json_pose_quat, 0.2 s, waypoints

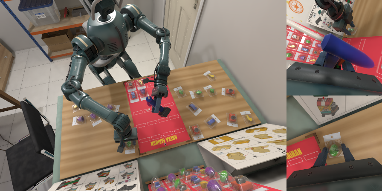R 603 -431 868, 16 -12 -98, -67 -74 -1, 45. L 623 -238 993, 42 -83 -38, -46 17 -87, 43. Base. Camera 804 -491 1661, -37 36 -86, 76 65 -5
{"right": {"position": [0.603, -0.431, 0.868], "rotation": [0.030, 0.928, -0.358, 0.095], "gripper": 0.045}, "left": {"position": [0.623, -0.238, 0.993], "rotation": [0.035, -0.326, 0.763, -0.557], "gripper": 0.043}, "base": [0.000, 0.000, 0.000]}

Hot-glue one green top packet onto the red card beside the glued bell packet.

{"right": {"gripper": 0.042}, "left": {"position": [0.623, -0.238, 0.996], "rotation": [0.036, -0.326, 0.763, -0.557], "gripper": 0.040}}
